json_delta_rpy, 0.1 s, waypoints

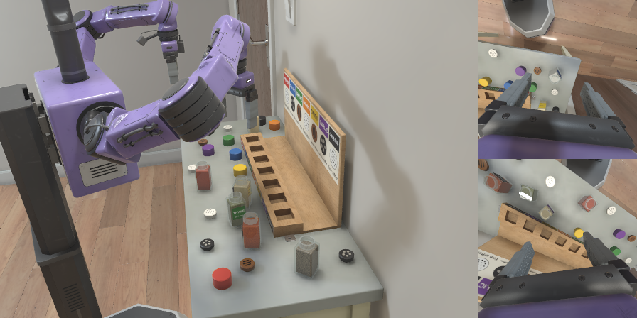R 384 -231 235, 0 0 -100, -34 94 1, 94. L 386 229 235, 0 0 -100, 35 94 0, 94. Base. Camera -60 -1139 660, 39 79 -47, 88 -47 -7

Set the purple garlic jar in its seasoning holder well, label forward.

{"right": {"position": {"x": 0.6, "y": 1.0, "z": 0.0}, "rotation": {"roll": 0.1, "pitch": 0.0, "yaw": 0.5}}, "left": {"position": {"x": -0.5, "y": 0.7, "z": 0.4}, "rotation": {"roll": -0.3, "pitch": 0.3, "yaw": 0.4}}, "base": {"forward": -0.1, "left": 0.0, "turn_left": -12.2}}
